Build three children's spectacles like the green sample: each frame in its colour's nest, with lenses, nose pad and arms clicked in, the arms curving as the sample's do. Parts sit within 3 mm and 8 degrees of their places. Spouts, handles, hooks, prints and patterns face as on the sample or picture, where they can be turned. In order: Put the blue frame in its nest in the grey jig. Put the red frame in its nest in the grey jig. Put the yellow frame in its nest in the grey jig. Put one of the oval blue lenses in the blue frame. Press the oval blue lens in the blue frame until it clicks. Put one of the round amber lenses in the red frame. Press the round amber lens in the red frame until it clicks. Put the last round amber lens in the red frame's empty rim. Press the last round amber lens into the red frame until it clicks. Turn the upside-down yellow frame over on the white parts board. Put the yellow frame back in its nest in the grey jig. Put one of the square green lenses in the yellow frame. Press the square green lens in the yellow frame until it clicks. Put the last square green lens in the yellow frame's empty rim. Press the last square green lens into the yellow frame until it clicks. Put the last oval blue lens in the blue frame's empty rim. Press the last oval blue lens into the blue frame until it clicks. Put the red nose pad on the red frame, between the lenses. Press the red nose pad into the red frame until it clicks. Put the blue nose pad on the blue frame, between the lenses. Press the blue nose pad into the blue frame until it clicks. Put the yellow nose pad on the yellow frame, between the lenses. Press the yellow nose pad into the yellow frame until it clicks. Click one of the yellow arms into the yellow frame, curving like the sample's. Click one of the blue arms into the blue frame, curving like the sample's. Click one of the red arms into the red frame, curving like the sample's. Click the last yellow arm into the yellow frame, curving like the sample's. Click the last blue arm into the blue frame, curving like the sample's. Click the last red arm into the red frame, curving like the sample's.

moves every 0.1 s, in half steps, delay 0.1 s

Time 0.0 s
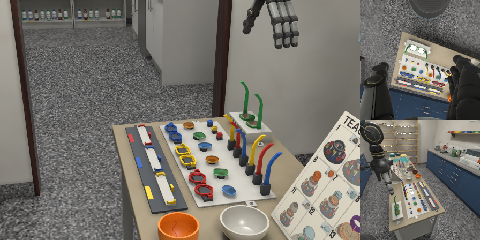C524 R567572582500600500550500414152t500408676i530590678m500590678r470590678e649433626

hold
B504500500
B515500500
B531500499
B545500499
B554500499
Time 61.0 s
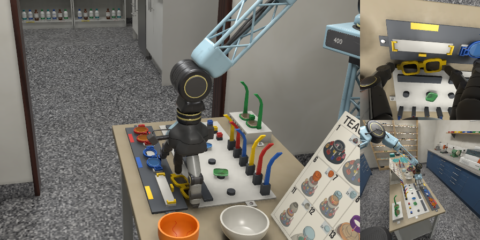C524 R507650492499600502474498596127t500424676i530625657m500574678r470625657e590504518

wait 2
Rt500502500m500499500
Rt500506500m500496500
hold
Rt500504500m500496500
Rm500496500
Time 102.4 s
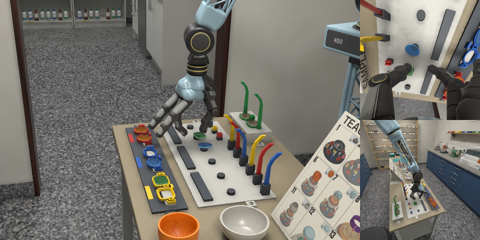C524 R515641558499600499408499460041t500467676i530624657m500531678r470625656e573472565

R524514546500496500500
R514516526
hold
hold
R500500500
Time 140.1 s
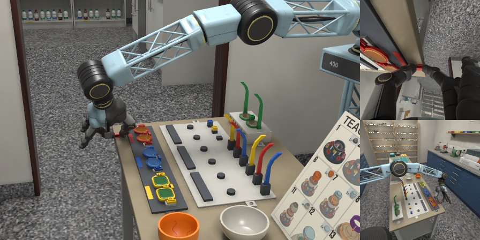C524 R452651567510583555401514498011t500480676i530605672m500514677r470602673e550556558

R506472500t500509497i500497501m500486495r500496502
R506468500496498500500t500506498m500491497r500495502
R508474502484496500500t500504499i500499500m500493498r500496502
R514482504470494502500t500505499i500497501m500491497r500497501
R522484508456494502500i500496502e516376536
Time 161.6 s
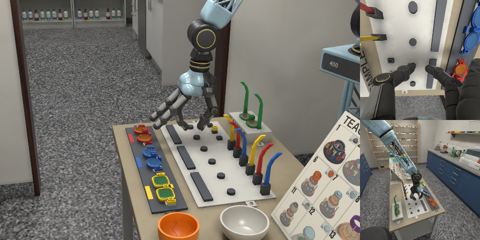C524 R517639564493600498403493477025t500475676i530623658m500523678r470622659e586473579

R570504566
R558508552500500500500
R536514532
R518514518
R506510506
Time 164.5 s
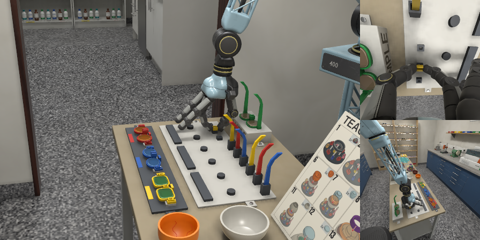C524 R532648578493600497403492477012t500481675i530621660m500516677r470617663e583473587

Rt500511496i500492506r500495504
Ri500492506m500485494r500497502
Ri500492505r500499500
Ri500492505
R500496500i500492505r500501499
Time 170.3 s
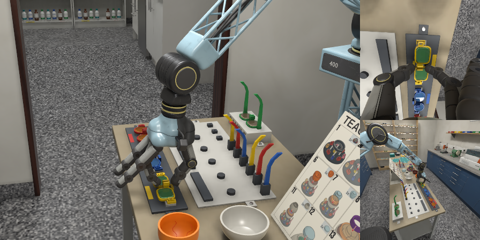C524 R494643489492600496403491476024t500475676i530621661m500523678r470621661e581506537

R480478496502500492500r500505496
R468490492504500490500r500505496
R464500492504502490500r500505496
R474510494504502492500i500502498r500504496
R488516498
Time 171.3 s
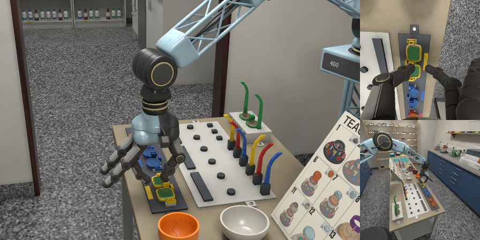C524 R487642488501600500403501477023t500476674i530623659m500523678r470625657e574517537

R498538500t500499502
hold
Rt500498503
R498534500
R498524500t500498504
R500510500
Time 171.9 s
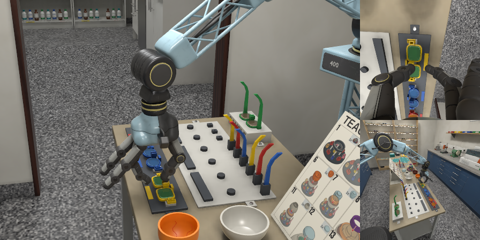C524 R487642488502600500403502477023t500476674i530622659m500523678r470625657e574518537

R502488504t500498504
R510466512t500495503m500502500
R528448534498500506500t500494501m500505500
R548444558t500496498
R562456576500498504500t500498498
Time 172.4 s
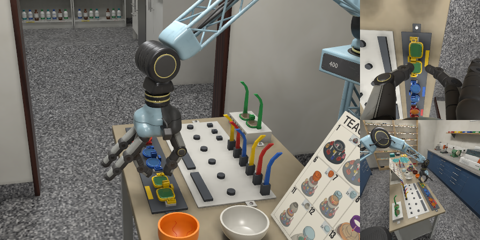C524 R489636491500600500403500477029t500472678i530622659m500524678r470625657e578509539

R566464582500498502500
R570468586500500502500t500500499
R570468588500500502500
R570468588
R570468586500500500500
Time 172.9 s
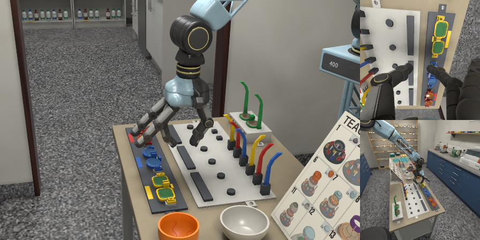C524 R508625514496600498403495476034t500470676i530622659m500527678r470625657e593479554

R570470586500500502500
R570470586
R570470586502500502500
R568472584
R560480574
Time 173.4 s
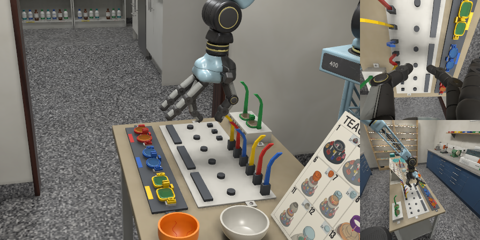C524 R526617537493600498403492476034t500470676i530622659m500528678r470625657e607463568

R548492560500500500500
R532512538
R520530520
R522550510
R528562506t500502500i500502498m500499500
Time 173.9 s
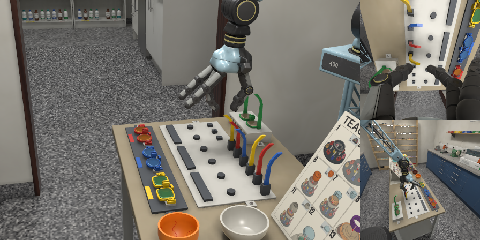C524 R536619549492600497403492476034t500470676i530622659m500528678r470625657e609460572

R528560506t500505500m500495500
R522552506
R514538504t500504500m500495500
R510526504t500503499m500496499r500499501
R506512502t500501500m500499500
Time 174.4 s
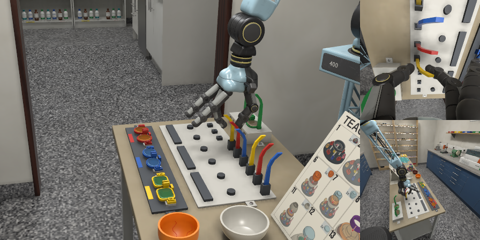C524 R541632550493600498403493476025t500475676i530621660m500523678r470625657e603464570

Rt500503499m500496499
R500500500t500507498i500499500m500490497r500494505
Rt500501500i500503497m500499500r500501500
Rt500499501i500505496m500503501
Ri500506494
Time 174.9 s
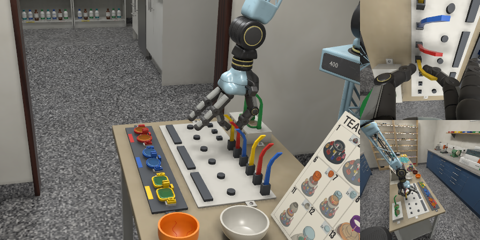C524 R542634550493600498403492476014t500479675i530619662m500517676r470622659e602465569

hold
Ri500502498
Rt500499500
hold
R500502500
R500506498
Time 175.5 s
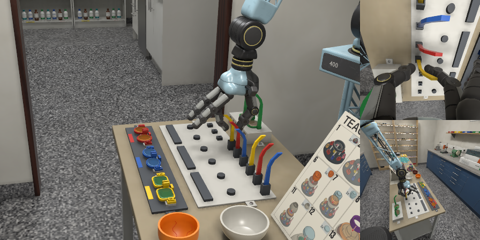C524 R542634550493600498403492476021t500477676i530625657m500521678r470624657e602465569

R500510498t500502500m500499500
R500510498t500505500m500496500
hold
Rt500505500m500496500
R502500500t500505500m500496500
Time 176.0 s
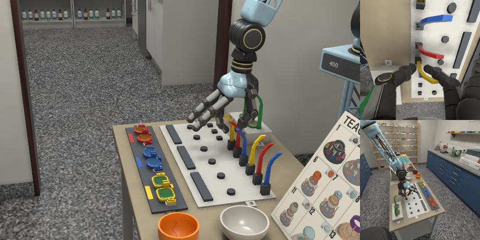C524 R542636550493600498403492476014t500480676i530625657m500518678r470624657e601466569

Rt500505500m500496500
Rt500505500m500496500
Rt500502500m500496500
Rt500507497i500499501m500489496r500499501
Rt500522489i500494505m500467482r500495505
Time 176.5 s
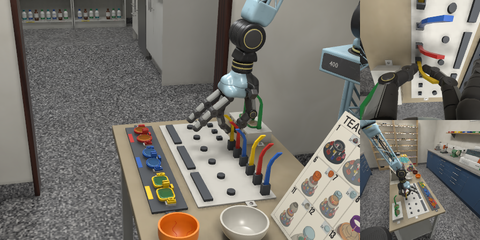C524 R542636550493600498403492476007t500484676i530625657m500514678r470624657e601466569

Rt500536478i500493506m500451464r500493506
R500498500t500539475i500492506m500448459r500493506
R500488500i500492506m500447459r500492506
R498476500i500492506r500492506
R498456500i500492505r500492506e534478500
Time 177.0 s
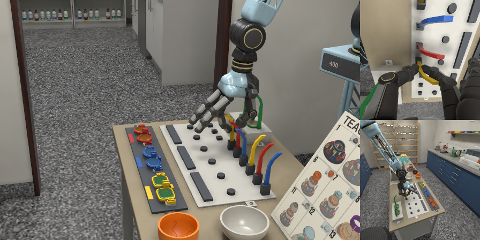C524 R542635550493600498403493476002t500487675i530616664m500512677r470617664e602465569

R494444496i500492505r500492505e542474502
R480446482i500492505r500492505e532482500
R464460468502500502500i500492505r500493504e512498492
R442478448i500492505r500493504e490514476
R428490436i500492504r500494503e474528464
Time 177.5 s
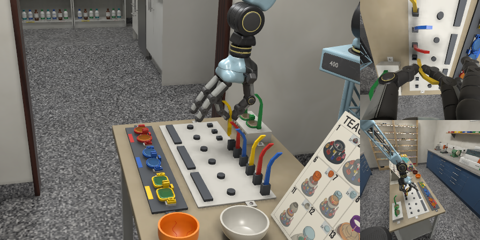C524 R538623546492600498403492476001t500487675i530604672m500512677r470605672e609461569

R420500432e464540460
R420508432498500502500r500496502e460544460
R420512430i500497501r500496502
R420512430
R420512432
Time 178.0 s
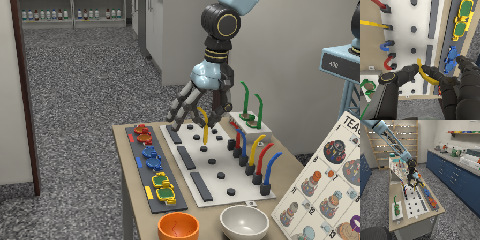C524 R519623529492600498403492476001t500487675i530596676m500512677r470598675e600471559

R422510432498500504500
R422510432
R424510434
R434512444
R448514456498500504500
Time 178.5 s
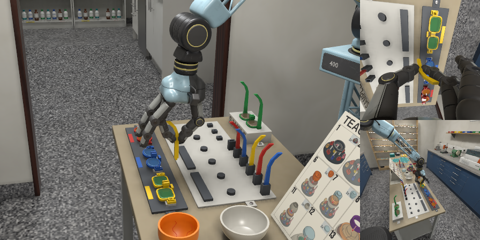C524 R496626509491600498403491476001t500487675i530594676m500512677r470596676e587489548

R468514472
R484514486
R496510496
hold
hold
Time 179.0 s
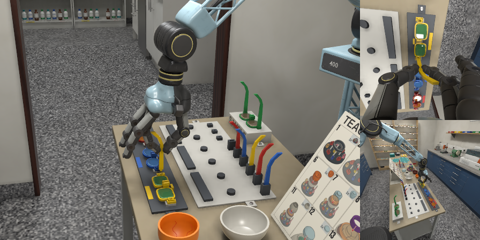C524 R490629504490599497403489476001t500487675i530594676m500512677r470596676e584494545

hold
hold
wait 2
R498506502502502498500
R496514502
R496518500502500498500
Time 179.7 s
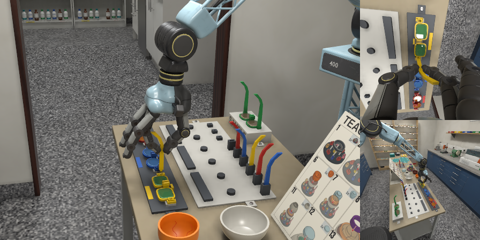C524 R491630504490599498403489477001t500487675i530594676m500512677r470596676e584494545

R500518500
R500516500
R500518500
R500520500
R500522500
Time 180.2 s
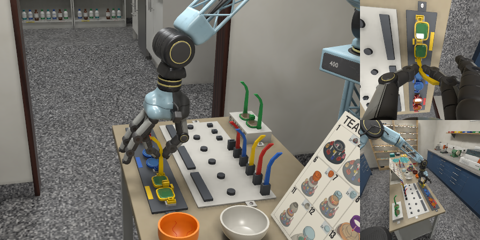C524 R490633504490600498403490477001t500487674i530594676m500512677r470596676e582497544

hold
R500522500
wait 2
R498516500
R498510500t500529484m500457472r500499500
R498506500t500510496m500483493
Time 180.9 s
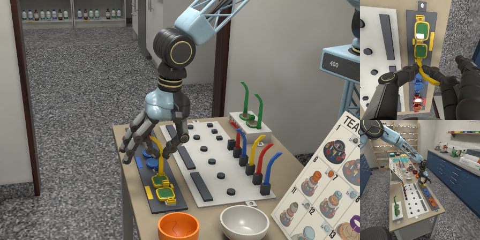C524 R490633504490600498403490477001t500488674i530594676m500512677r470596676e582497544

R500502500t500499500m500499500r500501500
R500500500m500499500r500501500
Rm500500499
Rt500500499m500500499
Rt500498499m500502499
Rt500493500i500510495m500507500r500509495
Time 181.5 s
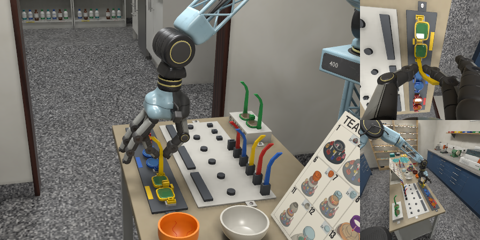C524 R490633504491600498403490477006t500485675i530594676m500515677r470596676e582497544

Rt500490501i500519489m500509501r500516491
Ri500520489m500507501r500520487
Rt500496501i500519487m500502501r500518487
R498490500t500495501i500512491m500504501r500512490
R498480500t500495501i500509493m500505501r500509493
